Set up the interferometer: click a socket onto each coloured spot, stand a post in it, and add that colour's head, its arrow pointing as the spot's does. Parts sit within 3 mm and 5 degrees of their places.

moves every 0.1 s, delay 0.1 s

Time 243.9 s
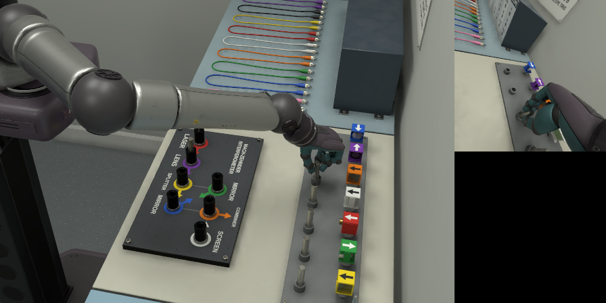C540 R554710495504600503584495554006t515533625i524553626m506555626r490540566l479539559e455630440

Rt500505498i499496498m500498498
Rt501508497i499494498m500495498r500500498l500500498
Rt501511496i498492498m500492497r500500497
Rt501507497i499495498m500494497l501500497
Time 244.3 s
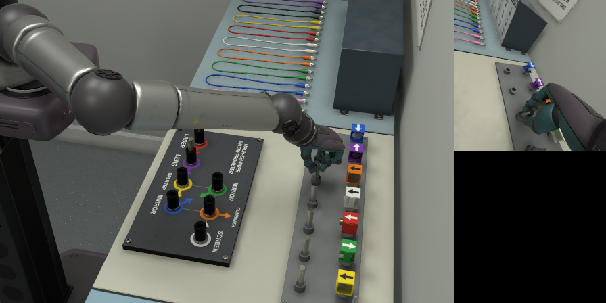C540 R554711495504600503584495554004t515535624i524552626m507555626r490540564l479539558e455630440

R499498500m499495497r500500497
R499490500t501507498r500500497l501501497
R497481500t501508498r500500497
R491476500500499499500
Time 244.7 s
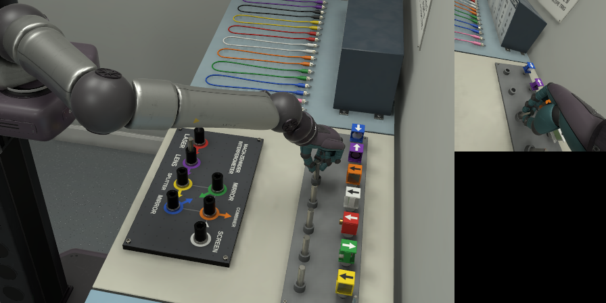C540 R553708495504600503584495554004t515534624i524551625m506555625r490540561l479540555e454628440

R483477500500498500500m500496499r500501497l500500498
R471480499500495500500t501509497l500500498e478490487
R459484499500492500500t501510497i498496499m500495498e470496482
R447487498500489500500t501511497i498495499m500494497r499501498l500501499e461499478
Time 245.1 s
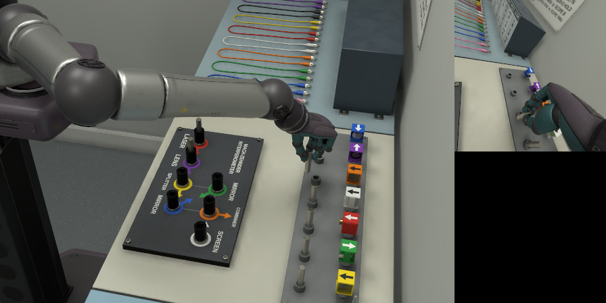C540 R545701495505600503581494558003t515535624i524552625m506555626r490541558l479540553e447623436

R440490498500487500500l500501499e455501477
R437491498500486500500i498494498m500493497e453503479
R436492498500485500500r500501499l500501499e449505480
R435492499500485501500e449507483
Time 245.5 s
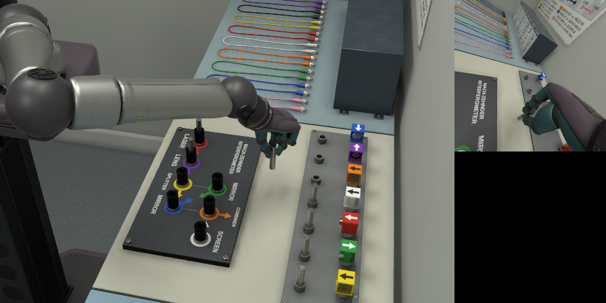C540 R523697494505600504570494571003t515535624i523551626m506555626r490542556l478541551e430623428

R435493499500485501500e449508486
R435493499501485501500e448508489
R436493498501486500500e446509492
R437494498500487500500e446511495
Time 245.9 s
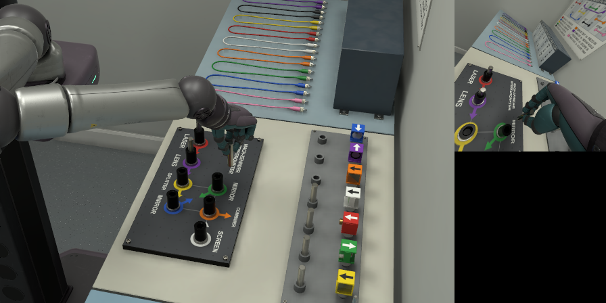C540 R500695493504600504557494582003t515535624i523551626m506555626r490542556l478542551e410625423

R441497499500488501500e448510497
R451502500500491501500
R463507500
R478508500
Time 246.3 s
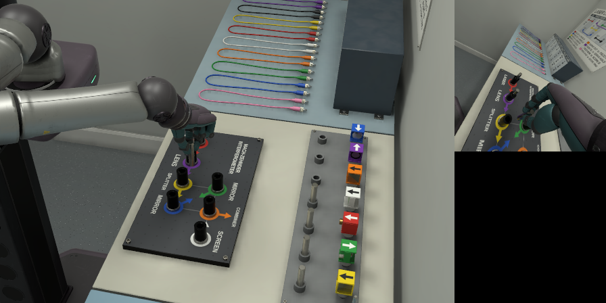C540 R481695493503600505547495588003t515535624i523551626m506555626r490542556l478542551e394628423

R489507500
R496504501500499500500t500509497i499496498m499494497r500501500
R499502501t500508498i500497499
hold
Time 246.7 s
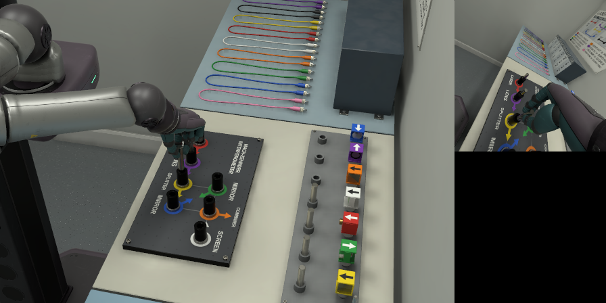C540 R479697493503600505546494589003t515535624i524551626m506555626r490543556l478542551e392629423

Rm500495498
hold
hold
R500501501500500501500
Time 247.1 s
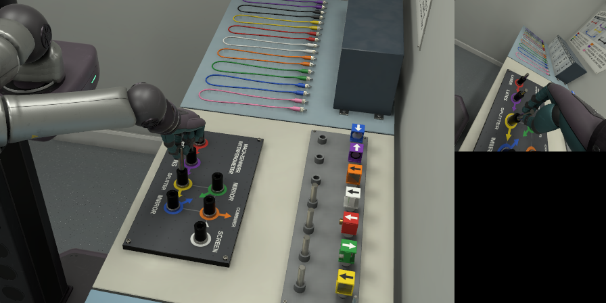C540 R479697493503600505546494589003t515535624i524551626m506555626r490543556l478542551e392629423

R500503502501500502500t500508497i498496498m500494496
R500506502
R500509502t500509497m500494497
R500514502i499497499
